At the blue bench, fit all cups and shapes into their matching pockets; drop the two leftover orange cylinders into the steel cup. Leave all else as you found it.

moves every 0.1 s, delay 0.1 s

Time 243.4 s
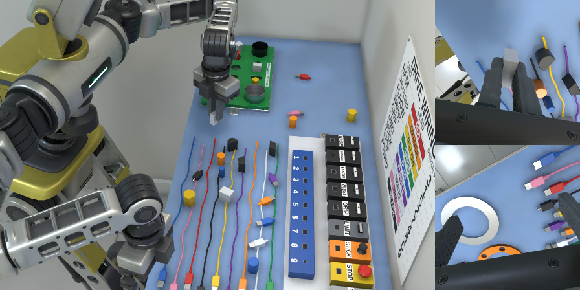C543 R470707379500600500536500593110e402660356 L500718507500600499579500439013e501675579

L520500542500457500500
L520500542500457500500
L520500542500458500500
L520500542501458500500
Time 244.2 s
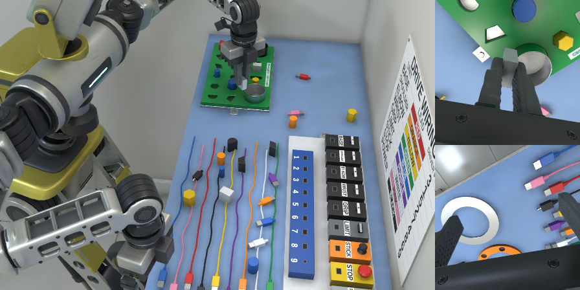C543 R470707379500600500536500593110e402660356 L517718543499600499582501558013e474667601

L520503541501458500500
L519504539500459500500
L514506531500468500500
L509508519500478499500
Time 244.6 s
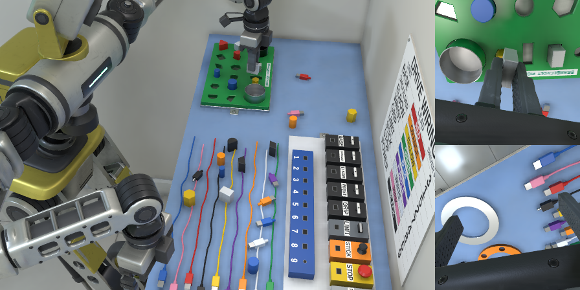C543 R470707379500600500536500593110e402660356 L526719561499600500532501595013e468664604

L505506509501489499500
hold
L500500500500500500500
hold
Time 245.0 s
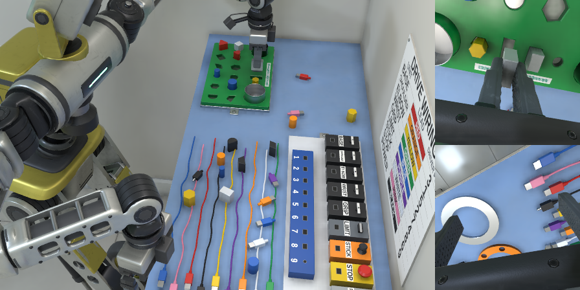C543 R470707379500600500536500593110e402660356 L528721566500600500512500599013e467663604

L500501500
L500510499500499500500
L499519499
L499519500
L500515500
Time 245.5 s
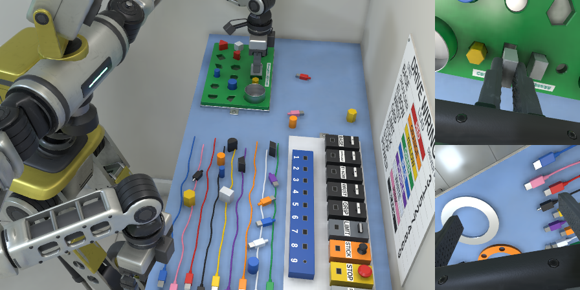C543 R470707379500600500536500593110e402660356 L528727566500600500511500599013e467664604

L500512500
L500510500
hold
hold
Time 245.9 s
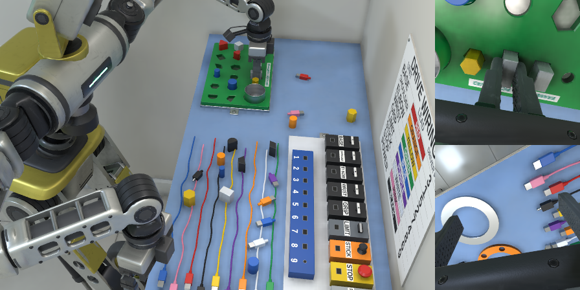C543 R470707379500600500536500593110e402660356 L528731566500600500511500599013e467664604

hold
L500501500500500500510
L500499500500500500508
L500489500
L500477500
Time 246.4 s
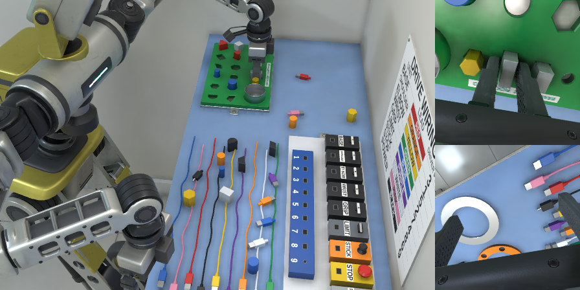C543 R470707379500600500536500593110e402660356 L528730566500600500511500599021e468664604

L501462498500502500500
L501454491500506500508
L503466472500517500500
L504484452500527500500
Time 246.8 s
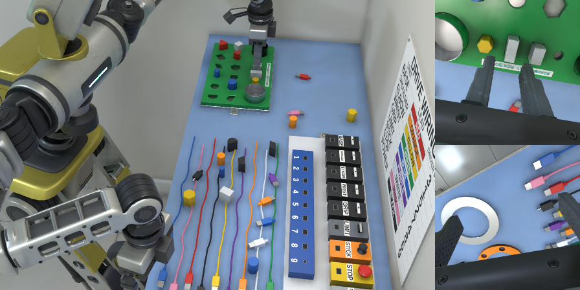C543 R470707379500600500536500593110e402660356 L528714563501600500517500598029e467663604

L506496442500532500500e542514480
L506499440500532501500e544511475
L505500440500532500500
L505500441500533500500
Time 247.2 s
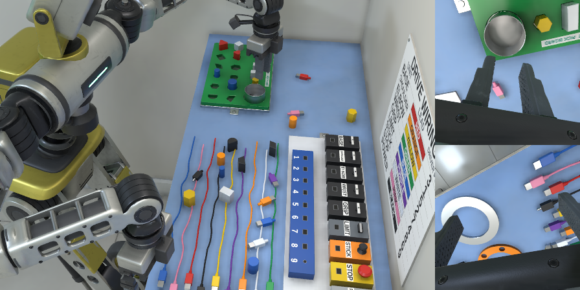C543 R470707379500600500536500593110e402660356 L530712539500600500560500580029e483669596

L505500441500533500500
L506500441500532500500
L506503441500532500500
L505507442500532500500
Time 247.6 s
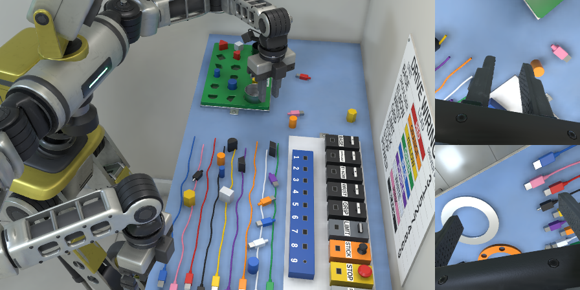C543 R470707379500600500536500593110e402661356 L533712514500600500590500543029e500673579

L505516447500531500500
L504525454499530500500
L502529470499524500500
L501525487499516499500
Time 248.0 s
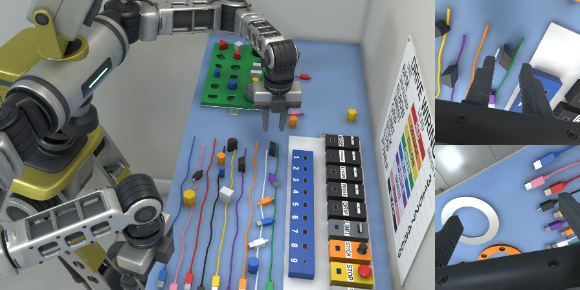C543 R470707379500600500536500593110e402661356 L534720492499600500600501498029e510677560

L501515497499508499500
hold
L501500501500500500500
Le500496502
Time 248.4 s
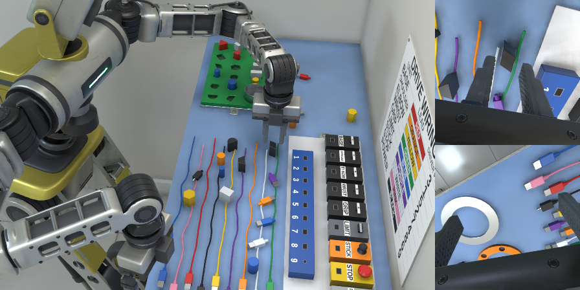C543 R470707379500600500536500593110e402661356 L535725490500600500599500487029e511680558

hold
hold
L499509500
L500517500500499500500
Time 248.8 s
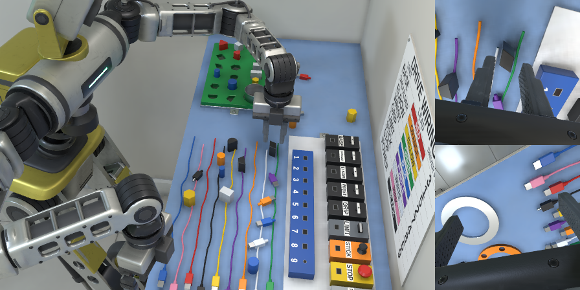C543 R470707379500600500536500593110e402660356 L535725490500600500599500488029e511679558

L500518500
L500514500
L500509500
L500504500500500500471
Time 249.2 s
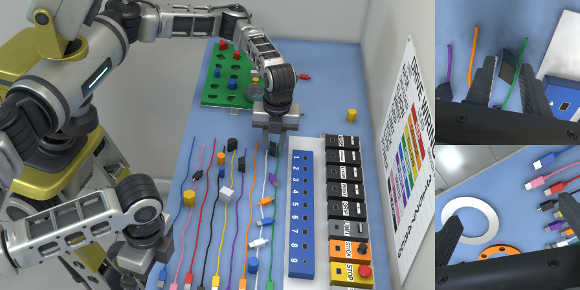C543 R470707379500600500536500593110e402660356 L535732490500600500599500488029e510682558

hold
hold
hold
L500498500
L500488500
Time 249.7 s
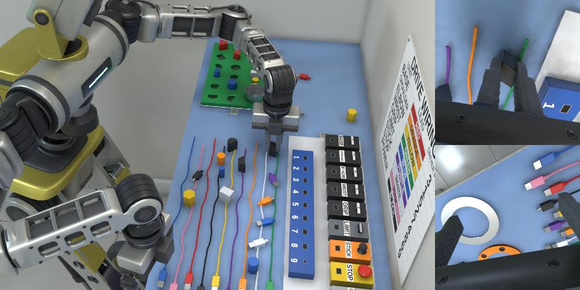C543 R470707379500600500536500593110e402660356 L535733490500600500599500488015e510682558

L499476503500499500500
L494466516500497500500
L488464532500494500500
L482476547500493500500
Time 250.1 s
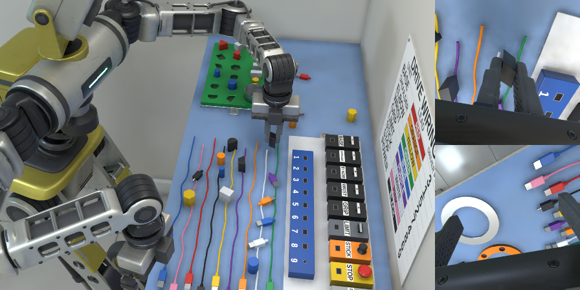C543 R470707379500600500536500593110e402660356 L534724493500600500600500490015e510679561

L479492556500494501500
L477500560500494501500
L477500560501493501500
L476500560501493501500
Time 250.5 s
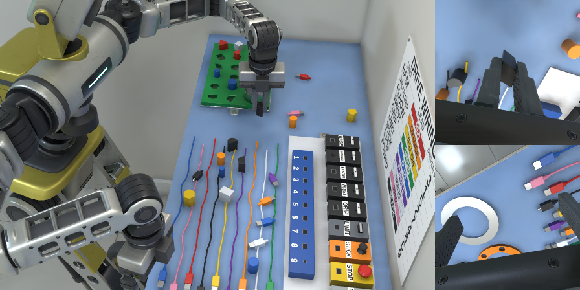C543 R470707379500600500536500593110e402660356 L525718515501600499600499500015e498675582

L477500559500494500500
L477501560500494500500
L477500560500494501500
L477500559500493501500e435477523
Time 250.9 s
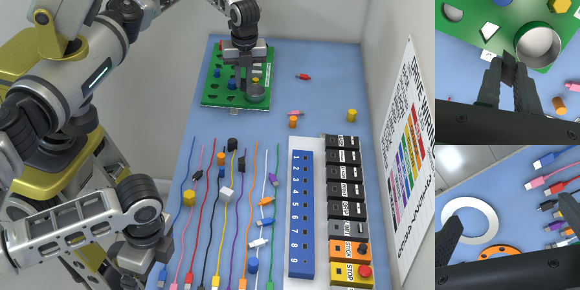C543 R470707379500600500536500593110e402660356 L516718541501600500600499510015e475667601

L477500559501493500500e434480516
L477502559501494500500
L478504557500494500500
L483507545500495500500
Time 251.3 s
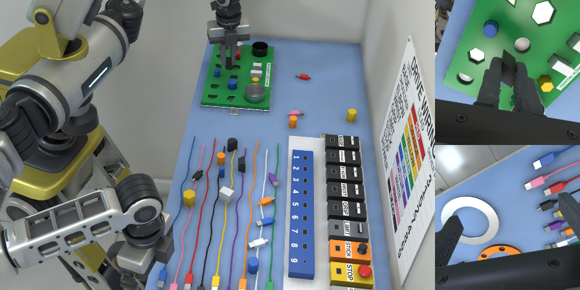C543 R470707379500600500536500593110e402660356 L506718567500600500598500519015e447658608

L489508529501496500500
L495506514501498501500
hold
hold
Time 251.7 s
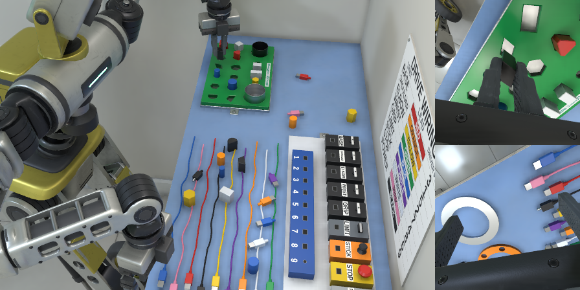C543 R470707379500600500536500593110e402660356 L501721580500600500597500525015e435654608

L500500500
L500502500
L500510501
L500518501500499500500
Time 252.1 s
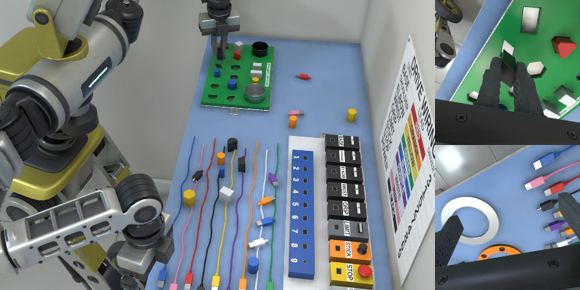C543 R470707379500600500536500593110e402660356 L500722581500600500597500525015e435654608

L500519500
L500515500
L500511500
L500509500
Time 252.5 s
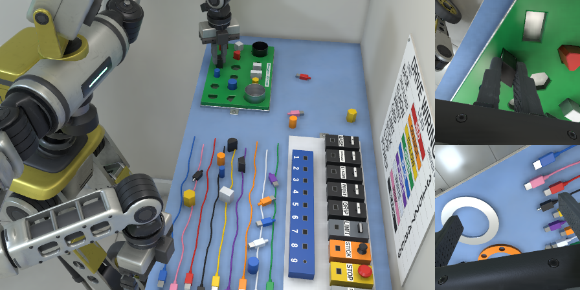C543 R470707379500600500536500593110e402660356 L500729581500600500597500525015e437654608

L500506500e502504500
hold
hold
hold
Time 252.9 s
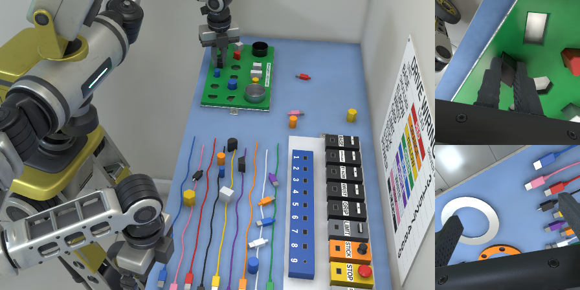C543 R470707379500600500536500593110e402661356 L500731581500600500597500525015e437655608

L500501500500500500510
L500499500500500500508
L500488500
L500477497500501500500
L501475479500508500500
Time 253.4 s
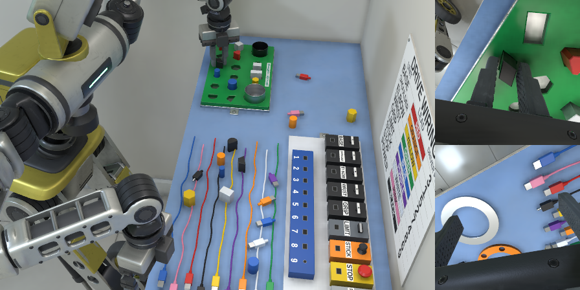C543 R470707379500600500536500593110e402661356 L500729581500600500597500525023e437655608

L501479458500515500504
L502488445500519500500
L501496439500520500500
L501500437500521500500
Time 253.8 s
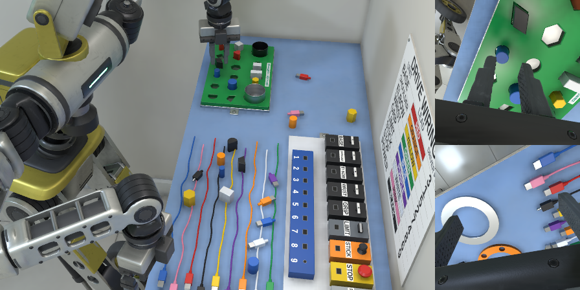C543 R470707379500600500536500593110e402661356 L501720566500600500600500507027e443656608

L501501437499521501500
L502501437499521501500
L502500437500521500500
L501500436500521500500e569525461
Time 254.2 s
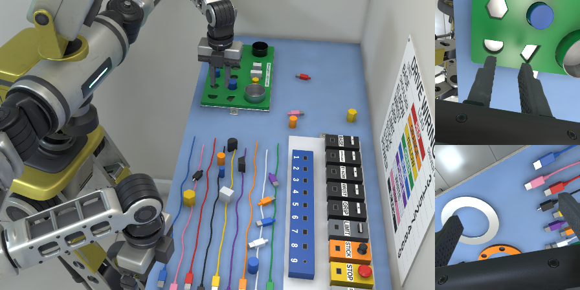C543 R470707379500600500536500593110e402661356 L501720539499600500597501476027e470665603

L501500436499521500500e564518450
L502500437499521500500e556516445
L501500437499521500500
L501501436499521500500
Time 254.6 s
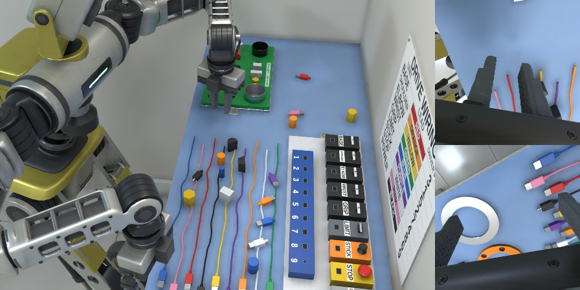C543 R470707379500600500536500593110e402660356 L502720511500600500585501447027e497675583

L501501436500521499500
L501503437500521499500
L501506440499520500500
L500510455499516500500
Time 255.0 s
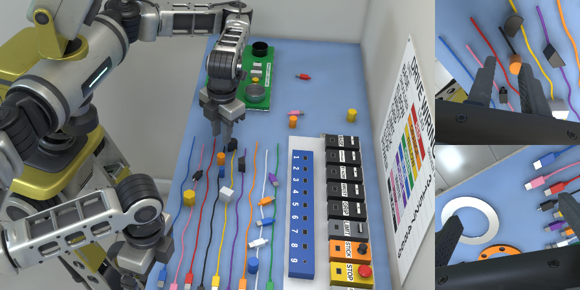C543 R470707379500600500536500593110e402660356 L502721484500600501565501424027e512679554

L501513472499511500500
L501509487499506500500
L500504496
hold
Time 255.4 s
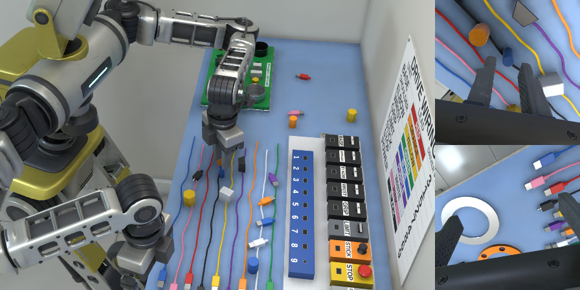C543 R470707379500600500536500593110e402660356 L502725470500600500550500413027e514682540

hold
L500508500
L500516500
L500518501
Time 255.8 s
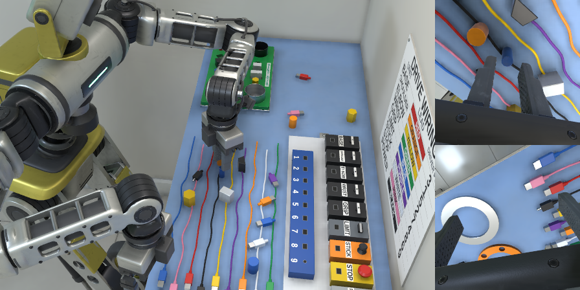C543 R470707379500600500536500593110e402660356 L502727470500600500550500413027e514682541

L500513501
L500508500
L500504500500500500473
L500501500
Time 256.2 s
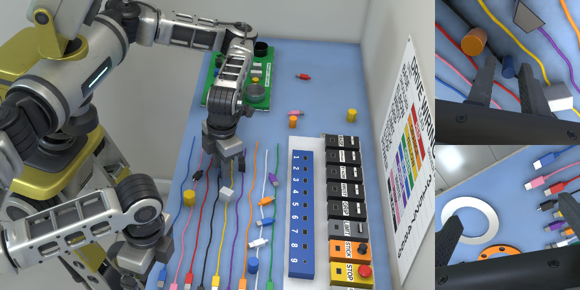C543 R470707379500600500536500593110e402660356 L502732470500600500550500413027e513685541

hold
hold
L500498500
L500489500500499500500
L501478502500496500500e503487500
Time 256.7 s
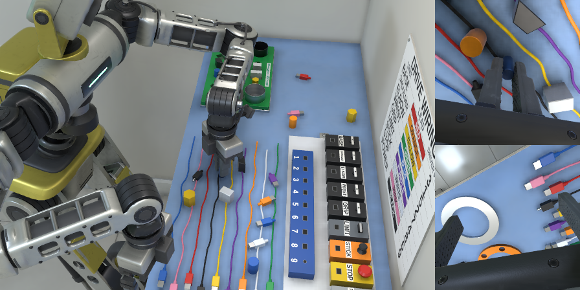C543 R470707379500600500536500593110e402660356 L502733470500600500550500413013e513685541

L504467515500489500500e503480514
L507464530500482500500e500475529
L511475545500479500500e494476547
L513490555500478500500e485486558
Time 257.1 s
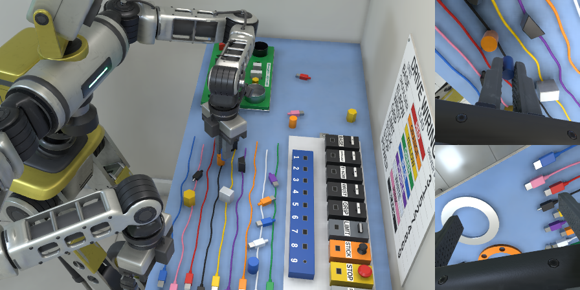C543 R470707379500600500536500593110e402660356 L504720477500600500563500422013e514677547

L514499560500478501500e477494560
L514500560501478501500
L514500559501478500500
L514500559501478500500
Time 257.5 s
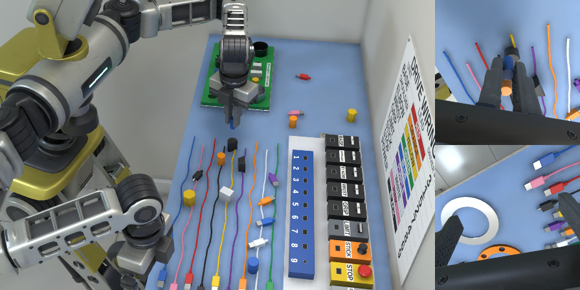C543 R470707379500600500536500593110e402661356 L510718501500600499584500446013e505673573

L515501560500478500500
L515500559500478500500
L514500559501478500500
L514500559501478500500
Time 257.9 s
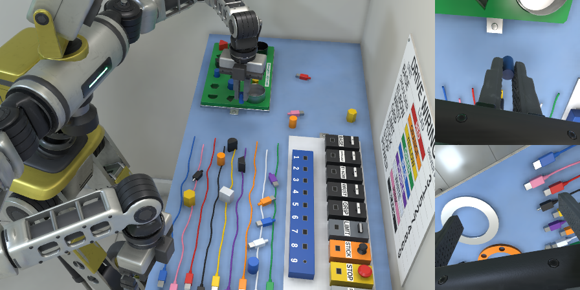C543 R470707379500600500536500593110e402661356 L517718530500600499598500481013e483669596

L515500560500479500500
L515500560500479500500
L514500559501478500500
L514501559501478500500
